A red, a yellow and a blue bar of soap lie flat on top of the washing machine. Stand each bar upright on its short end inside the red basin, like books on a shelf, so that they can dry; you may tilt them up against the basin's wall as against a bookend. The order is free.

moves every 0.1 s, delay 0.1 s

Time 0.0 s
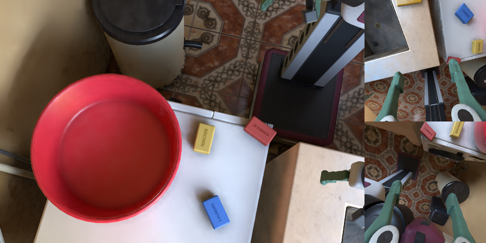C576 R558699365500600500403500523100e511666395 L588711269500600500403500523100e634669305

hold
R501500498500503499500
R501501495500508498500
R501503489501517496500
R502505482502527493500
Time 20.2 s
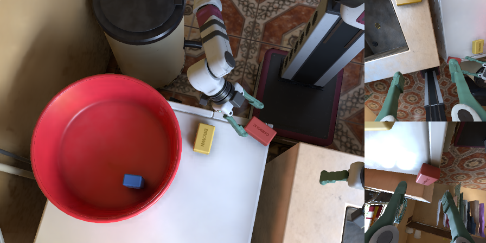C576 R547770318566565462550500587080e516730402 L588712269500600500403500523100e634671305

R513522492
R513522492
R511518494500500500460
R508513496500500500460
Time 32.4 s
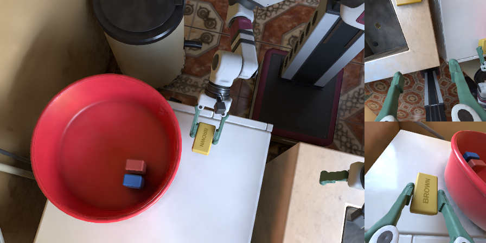C576 R512768305477556420405504530049e541755407 L588712269500600500403500523100e634670305

R494449480496502488500
R486453480497509482500
R476462483497517476500
R469473488498524471500
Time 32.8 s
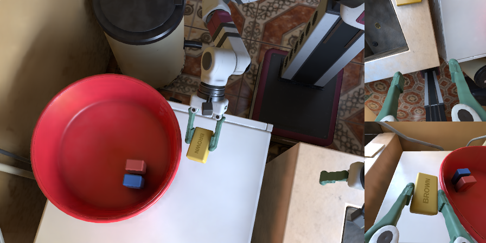C576 R508747296483556419411528537049e520737401 L588712269500600500403500523100e634670305

R468484495499529467500
R469494501500531465500
R470501505500532464500
R472505508500534465500
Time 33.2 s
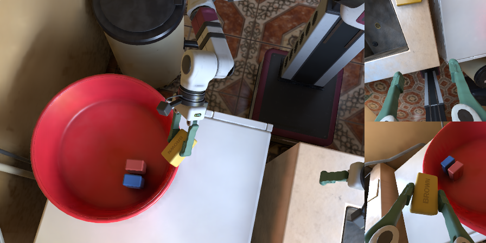C576 R493741294480565427460563567049e511722395 L588712269500600500403500523100e634670305

R474508510500536466500
R475510510500536466500
R475512510499537467500
R477514510498538468500
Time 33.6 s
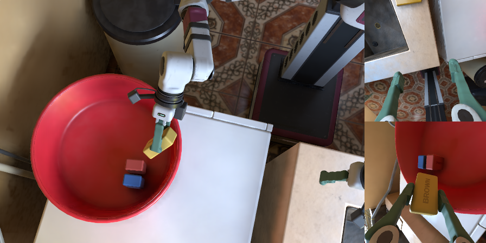C576 R481745298481576438535564568049e509717391 L588712269500600500403500523100e634670305

R478516508498538468500
R479517505497538468500
R481518501495538470500
R483519498495535472500
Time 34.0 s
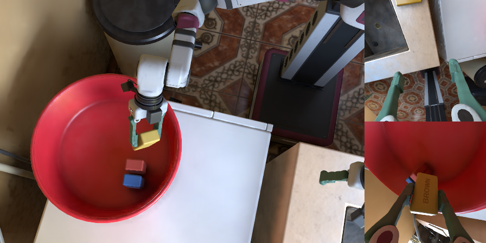C576 R471753301487582444591532527049e509718386 L588712269500600500403500523100e634670305

R487521495495528477500
R492521494496520484500
R496517496498511491500
R499512497499504497500
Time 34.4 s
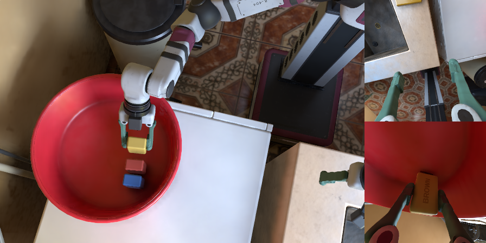C576 R466763299493582443599501489049e511723378 L587712269500600500403500523100e634670305

R501506499
hold
R500499501500500500500
R500499500
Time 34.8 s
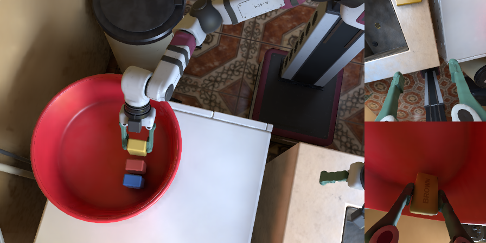C576 R466765298493582443599500487049e512724376 L588712269500600500403500523100e634670305

hold
hold
hold
R501498501
hold
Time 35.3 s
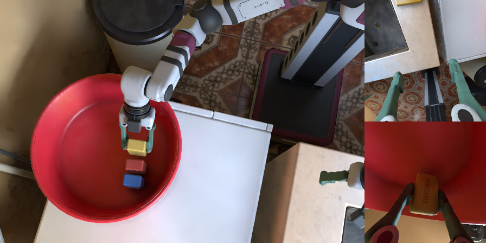C576 R466765298493582443599500487049e512724376 L588712269500600500403500523100e634670305

hold
R500499500
hold
hold
R500503499
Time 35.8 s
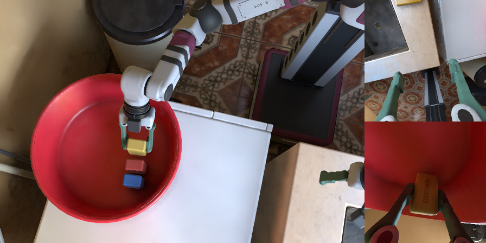C576 R466765298493582443599500487049e512724376 L588712269500600500403500523100e634670305

R500507498
R500511497
R500513497
R501513498
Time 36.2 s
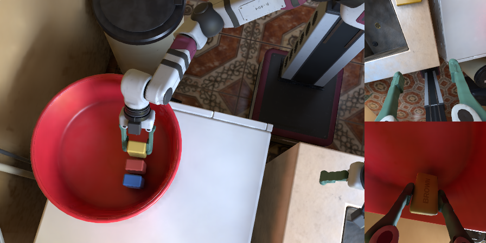C576 R466769297493582443599500487049e513726374 L588712269500600500403500523100e634670305

R500510499
R500506500
R500503500
hold
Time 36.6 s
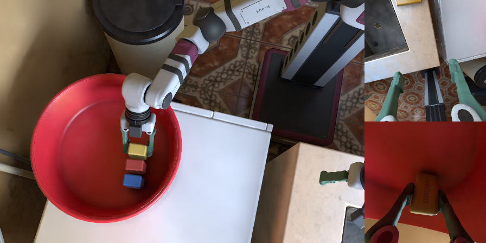C576 R466773297493582443599500487049e515728372 L588712269500600500403500523100e634670305

hold
R501499501
hold
hold
R500499500500500500521
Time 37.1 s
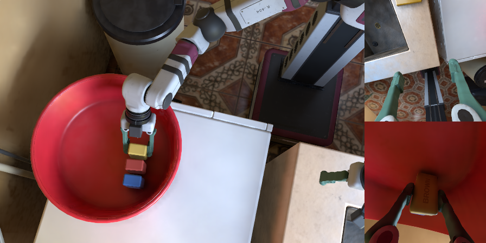C576 R466774297493582443599500487049e515728372 L588712269500600500403500523100e634670305

hold
hold
hold
hold
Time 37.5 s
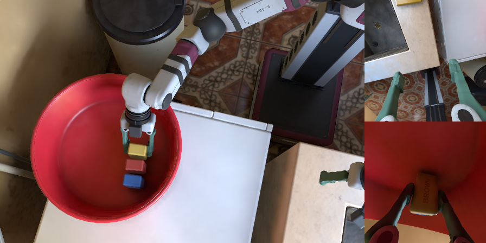C576 R466773297493582443599500487051e515728371 L588712269500600500403500523100e634670305

hold
hold
hold
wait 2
R500494501
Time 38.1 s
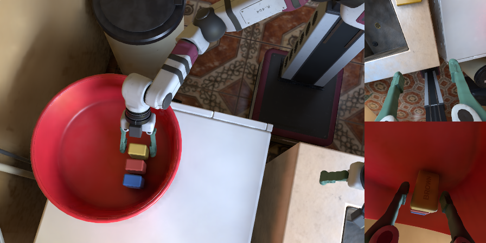C576 R466773297493582443599500487070e515728372 L588712269500600500403500523100e634670305

R500486502
R501473502500499501500
R503461502500497503530
R507452502501494504500
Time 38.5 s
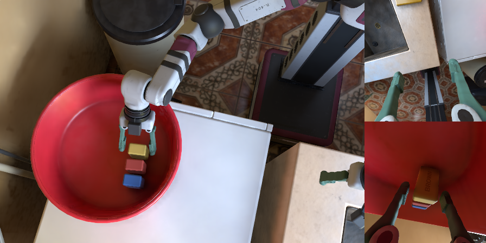C576 R466767297492582443599500487070e513725374 L588712269500600500403500523100e634670305

R512447502502492506500
R515446503502490507500
R516453505503490507500
R512476508501493504500
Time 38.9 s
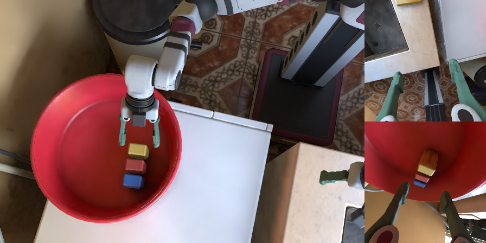C576 R470744298491582444599510499074e508714380 L588712269500600500403500523100e634670305

R506499511499497500500
R502508509498500498500
R500507506498501498500
R500504503499501498500
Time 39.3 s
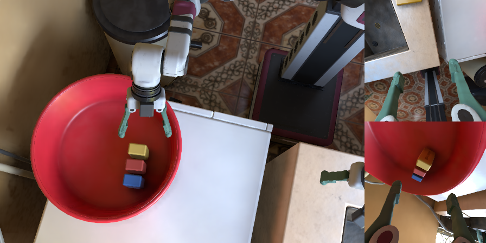C576 R474740302492582444599513504100e506707388 L588712269500600500403500523100e634670305

hold
hold
hold
hold
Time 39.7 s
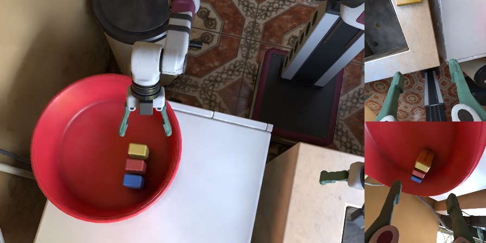C576 R474741303493582443599511503100e506707389 L588712269500600500403500523100e634670305

hold
R500501500
hold
hold
